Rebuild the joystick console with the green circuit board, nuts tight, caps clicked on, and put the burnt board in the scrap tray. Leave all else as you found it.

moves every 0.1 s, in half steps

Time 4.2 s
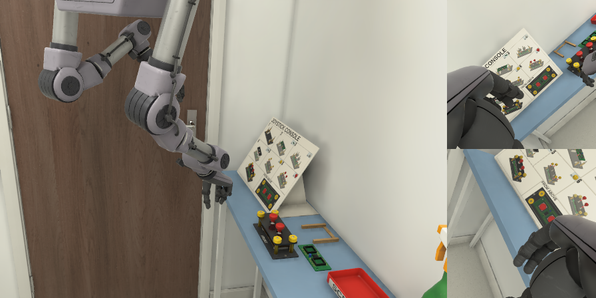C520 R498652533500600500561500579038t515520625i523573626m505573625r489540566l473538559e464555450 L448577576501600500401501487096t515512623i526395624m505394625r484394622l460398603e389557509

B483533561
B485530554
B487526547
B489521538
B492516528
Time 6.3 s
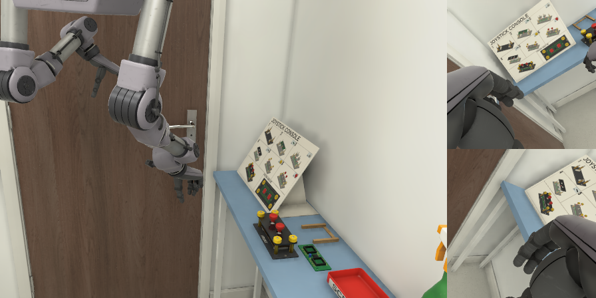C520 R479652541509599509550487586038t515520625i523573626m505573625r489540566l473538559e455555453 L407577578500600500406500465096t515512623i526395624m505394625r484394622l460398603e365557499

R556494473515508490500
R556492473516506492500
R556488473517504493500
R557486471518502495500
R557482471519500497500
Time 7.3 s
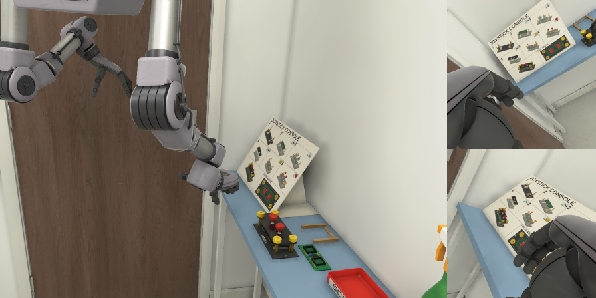C520 R507642526508592539546461580038t515520625i523573626m505573625r489540566l473538559e471550434 L407577578500600500406500465096t515512623i526395624m505394625r484394622l460398603e365557499

R536472465507486514500e533480465
R534474462501486515500e537480463
R532474458496486518500
R530476458491488518500
R532476457487490518500
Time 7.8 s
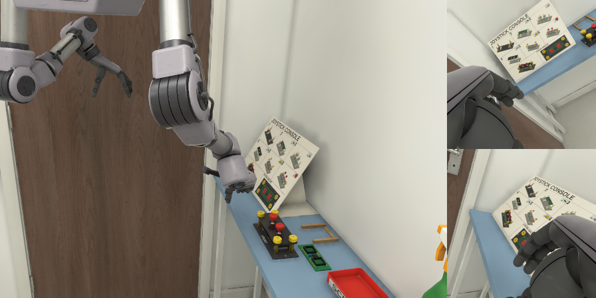C520 R516635514488592536541471587038t515520625i523573626m505573625r489540566l473538559e482544424 L407577578500600500406500465096t515512623i526395624m505394625r484394622l460398603e365557499

R532476457482494518500
R532476458479498516500
R535476459475502513500
R538474460473504509500
R540472464474508507500
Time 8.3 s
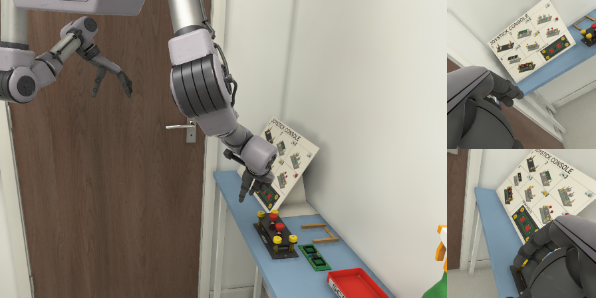C520 R525628502476596516543496590038t515520625i523573626m505573625r489540566l473538559e492536416 L407577578500600500406500465096t515512623i526395624m505394625r484394622l460398603e365557499

R542470467475512504500
R543468471477516499500
R543466475479516495500
R540466482483518493500
R541464488484520490500
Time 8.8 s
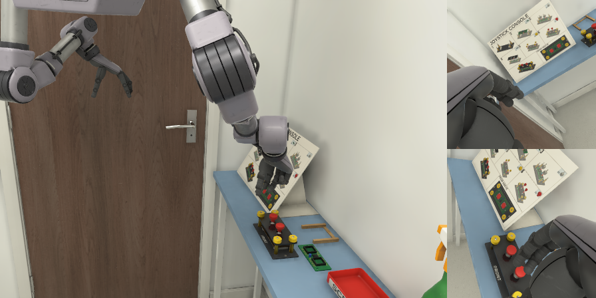C520 R537619494480598500556512582038t515520625i523573626m505573625r489540566l473538559e502527412 L407577578500600500406500465096t515512623i526395624m505394625r484394622l460398603e365557499

R539462493487520489500
R536464495492518488500
R533464499495518487500
R529466503498516488500
R525466505501514488500
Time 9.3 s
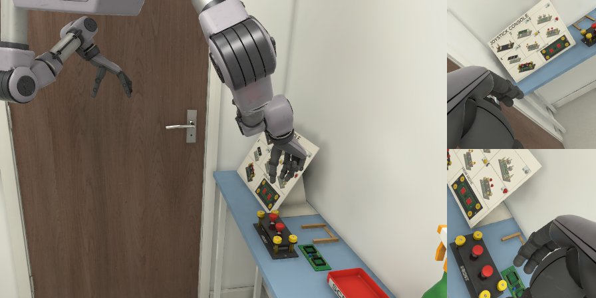C520 R546609494490599496570509571038t515520625i523573626m505573625r489540566l473538559e509521410 L407577578500600500406500465096t515512623i526395624m505394625r484394622l460398603e365557499

R523468506501514488500
R517472507502512490500
R514476506503510492500
R512480505503508492500
R510484506503506494500
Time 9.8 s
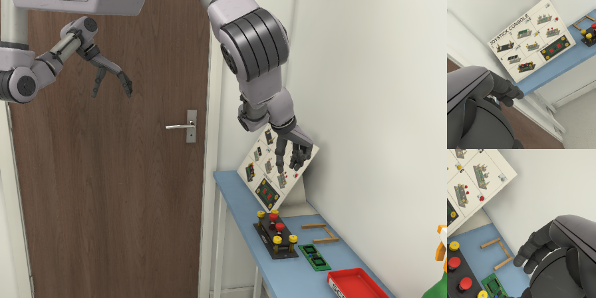C520 R551602496499600499577502563038t515520625i523573626m505573625r489540566l473538559e513516410 L407577578500600500406500465096t515512623i526395624m505394625r484394622l460398603e365557499

R505490504503504496500
R504494503
hold
hold
hold
R501522497
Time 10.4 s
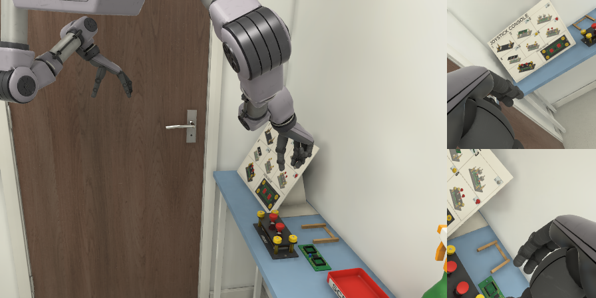C520 R552601496500600500578500562038t515520625i523573626m505573625r489540566l473538559e514516410 L407577578500600500406500465096t515512623i526395624m505394625r484394622l460398603e365557499

R501548497
R498572501
R499586503
R498596501
R497592499501500497500
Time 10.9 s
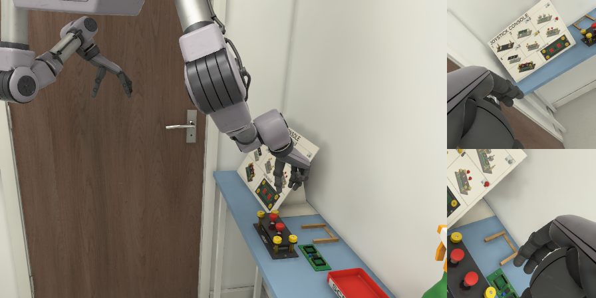C520 R552620496499600500578501562038t515520625i523573626m505573625r489540566l473538559e497535417 L407577578500600500406500465096t515512623i526395624m505394625r484394622l460398603e366557499

R499582498
R500566500
R502552499
R500538500
R500520500
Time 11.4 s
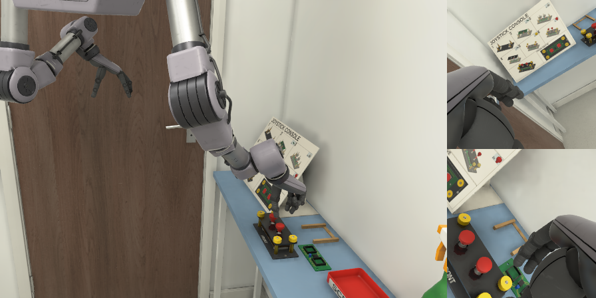C520 R552638496500600500578500563038t515520625i523573626m505573625r489540566l473538559e490545428 L407577578500600500406500465096t515512623i526395624m505394625r484394622l460398603e366557499

hold
hold
hold
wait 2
L500504500
R500498500e503504492 L500510500e500510500
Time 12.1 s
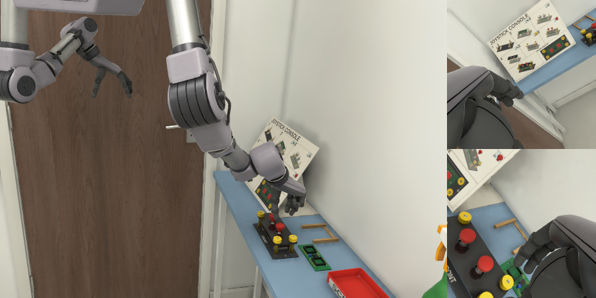C520 R552638496501600500578499562038t515520625i523573626m505573625r489540566l473538559e490545428 L407577578500600500406500465096t515512623i526395624m505394625r484394622l460398603e365557499

Re504508487 L500514500e500516500
Re506510486 L500518500e500520500
Re507510483 L500522500e500522500
Re509514482 L500526500e500528500
Re511514478 L500530500e500532500
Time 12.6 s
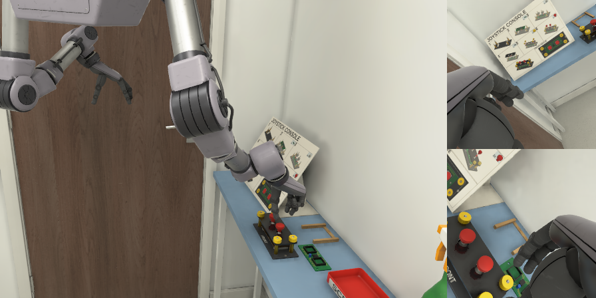C520 R552638496501600500578499562038t515520625i523573626m505573625r489540566l473538559e491548424 L407584578500600500406500465096t515512623i526395624m505394625r484394622l460398603e365563499

Re513514477 L500534500e500534500
Re515514477 L500536500e500536500
Re519514476 L500538500e500538500
Re521514476 L500540500e502542499
Re524512476 L500542500e502542499
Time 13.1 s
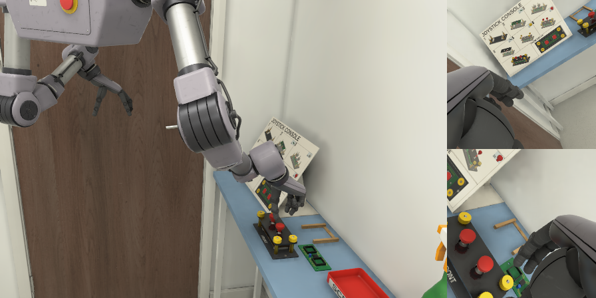C520 R552638496501600500578499562038t515520625i523573626m505573625r489540566l473538559e496552418 L407594578500600500406500465096t515512623i526395624m505394625r484394622l460398603e365573499

Re525510478 L500542500e502542499
Re529510478 L500544500e499542498
Re532506479 L500544500e501544497
Re536504482 L500544500e502544499
Re538500482 L500542500e500542500
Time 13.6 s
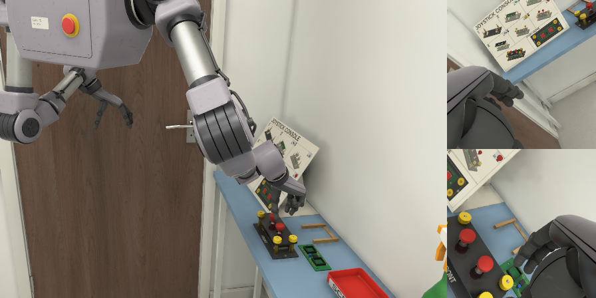C520 R552638496501600500578499562038t515520625i523573626m505573625r489540566l473538559e503555412 L407606578500600500406500465096t515512623i526395624m505394625r484394622l460398603e365585499

R502500499e542496485 L500538500e500540500
Re545492488 L500538500e503540501
Re550488492 L500536500e503540501
Re549484495 L500532500e501536502
Re547480500 L500528500e500530500
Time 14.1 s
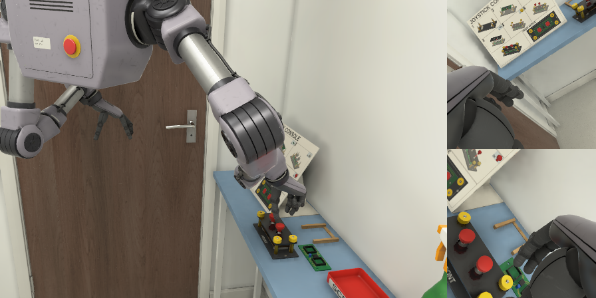C520 R552638496501600500578499562038t515520625i523573626m505573625r489540566l473538559e516552409 L407616578500600500406500465096t515512623i526395624m505394625r484394622l460398603e365595499

Re543480505 L500526500e502524499
Re539480507 L500522500e502520499
R500502500e534480509 L500516500e500516500
Re527484509 L500510500e500512500
L500506500e500506500
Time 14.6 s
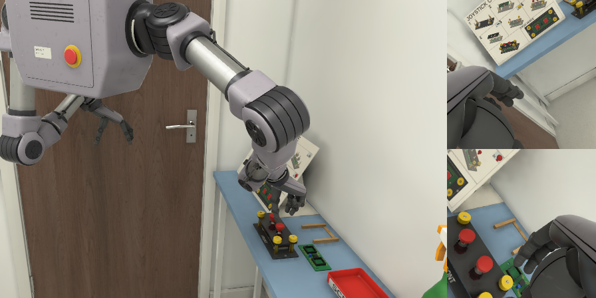C520 R552638496501600500578499562038t515520625i523573626m505573625r489540566l473538559e526547411 L407620578500600500406500465096t515512623i526395624m505394625r484394622l460398603e365601499

L500504500
hold
hold
R511512494500528500500
R517522489500558500500
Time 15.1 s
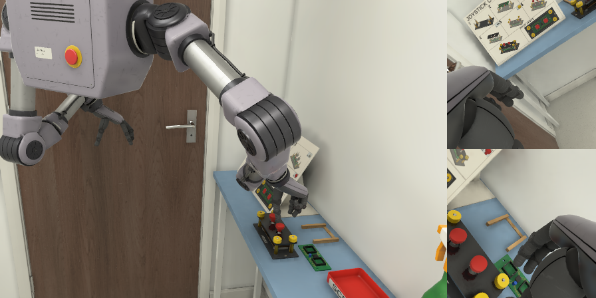C520 R554640495501600500587499550038t515520625i523573626m505573625r489540566l473538559e522551410 L407621577501600500406500465096t515512623i526395624m505394625r484394622l460398603e365601499

R508526489501570502500
R511520490500570500500
R519522488500572500500
R515524490498566501500
R508516494497542499500
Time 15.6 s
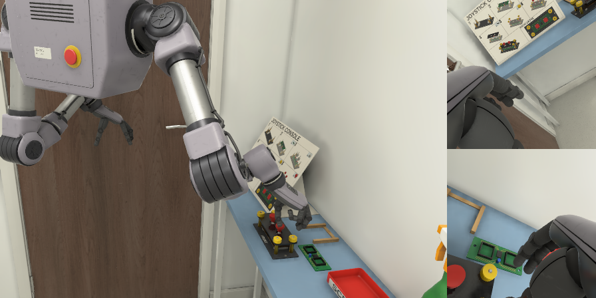C520 R557646492499600501600501491038t515520625i523573626m505573625r489540566l473538559e502578418 L407621578500600500406500465096t515512623i526395624m505394625r484394622l460398603e366601499

R503506496499516498500
hold
hold
hold
hold
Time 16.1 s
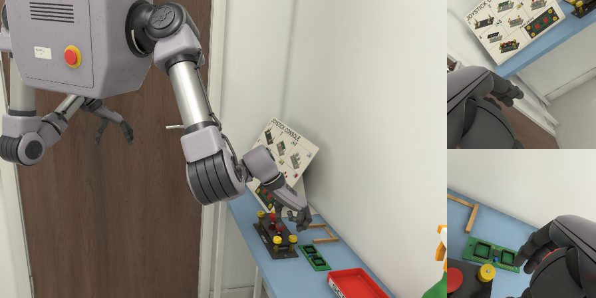C520 R557646492500600501599500488038t515520625i523573626m505573625r489540566l473538559e500580420 L407621578500600500406500465096t515512623i526395624m505394625r484394622l460398603e365601499

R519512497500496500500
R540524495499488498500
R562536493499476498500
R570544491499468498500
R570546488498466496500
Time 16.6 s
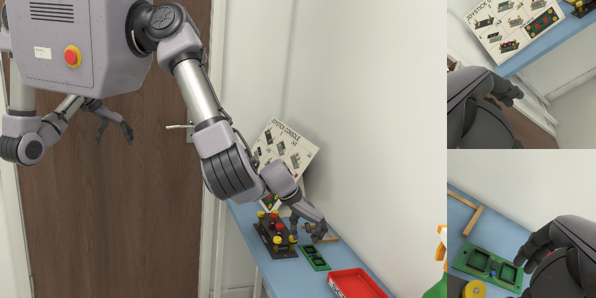C520 R571655490501600499600499507038t515520625i523573626m505573625r489540566l473538559e507577421 L407621578500600500406500465096t515512623i526395624m505394625r484394622l460398603e365601499

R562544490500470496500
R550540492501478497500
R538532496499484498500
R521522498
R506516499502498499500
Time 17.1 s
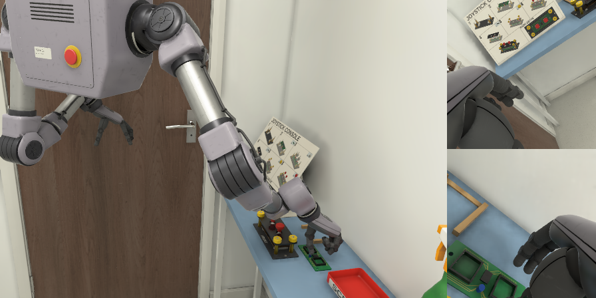C520 R581664488502600499597498522038t515520625i523573626m505573625r489540566l473538559e511578425 L407621578500600500406500465096t515512623i526395624m505394625r484394622l460398603e365601499

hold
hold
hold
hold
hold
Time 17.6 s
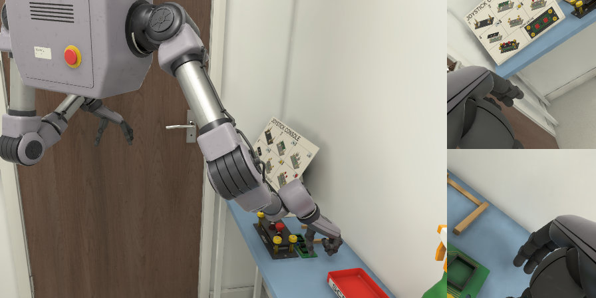C520 R581664488503600500597498522038t515520625i523573626m505573625r489540566l473538559e510579426 L407621578500600500406500465096t515512623i526395624m505394625r484394622l460398603e365601499

hold
R493498517500478500500t500499500i500501500m500501500
R486496534498456501500t500495500i500505500m500505500
R485496537498444501500t500492500i501508500m500508500
R486496534500440500500t500490500i501510500m500510500
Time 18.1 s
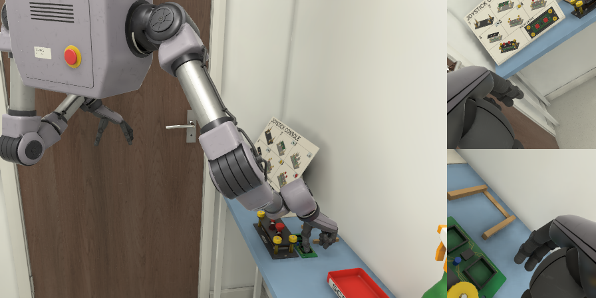C520 R578664495503600499585498553050t515514625i523579626m505579625r489540566l473538559e511578425 L407621578500600500406500465096t515512623i526395624m505394625r484394622l460398603e365601499

R487496532500438500500t500489500i501511500m500511500
R488496529501438502500
R491496530501438502500
R490496528498438501500
R490496528498438501500
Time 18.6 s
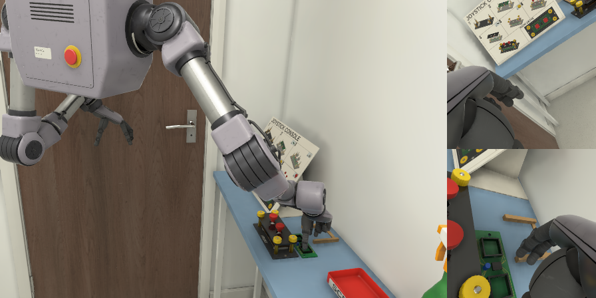C520 R575663503503600500542499591068t515505625i524588626m505589625r489540566l473538559e518574426 L407621578500600500406500465096t515512623i526395624m505394625r484394622l460398603e365601499

R488496529499438503500
R487496532499438503500
R486498534499438503500
R485500537499442503500
R485502537499448503500
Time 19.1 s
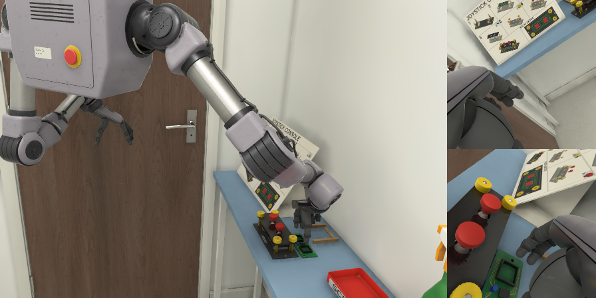C520 R572663512502600501487500599069t515505625i524589626m505589625r489540566l473538559e527573436 L407621578500600500406500465096t515512623i526395624m505394625r484394622l460398603e366601499

R488506524499468503500
R495508507
R499508498
hold
R500500500
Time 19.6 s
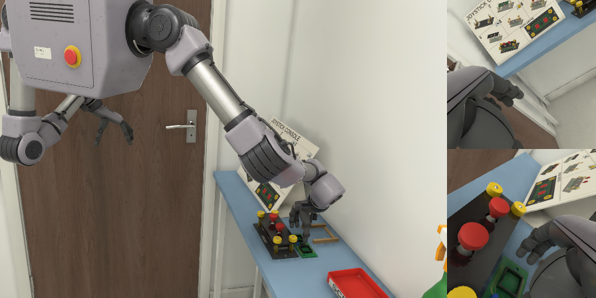C520 R571664514501600501478500598069t515505625i524589626m505589625r489540566l473538559e527576442 L407621578500600500406500465096t515512623i526395624m505394625r484394622l460398603e365601499

hold
hold
R500504500
R500510500
R500512500
R500510500503498501500
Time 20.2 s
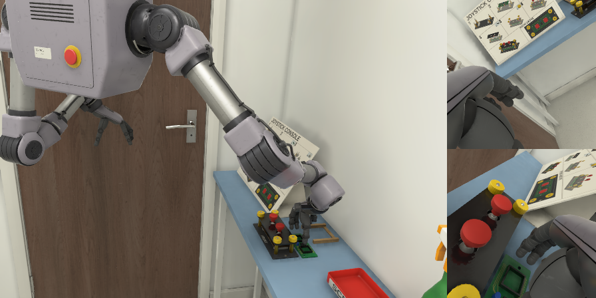C520 R571666514501600501478500598069t515505625i524589626m505589625r489540566l473538559e527577443 L407621578500600500406500465096t515512623i526395624m505394625r484394622l460398603e365601499

R499510498
R499510498500500500500
R500510500
R500510500
R500510500
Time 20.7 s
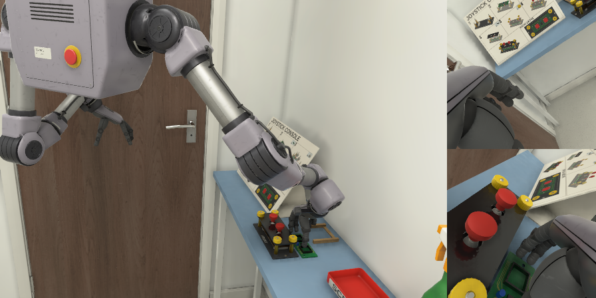C520 R571669514501600501478499597069t515505625i524589626m505589625r489540566l473538559e526579445 L407621578500600500406500465096t515512623i526395624m505394625r484394622l460398603e365601499

R500510500
R500510500
R500510500
R500510500
R500510500
